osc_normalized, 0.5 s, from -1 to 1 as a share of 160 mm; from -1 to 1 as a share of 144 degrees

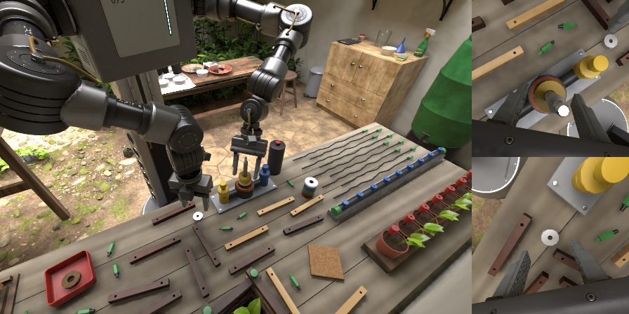R 495 -146 76, 0 0 -100, 83 56 0, 58. L 529 38 103, 20 -37 -91, -88 -48 0, 60. Camera 864 -336 627, -53 52 -67, 70 71 0

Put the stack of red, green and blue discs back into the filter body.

[0.000, 0.000, 0.000, 0.000, 0.000, 0.000, -0.05, -0.077, 0.148, 0.348, 0.000, 0.000, 0.000, -0.09]
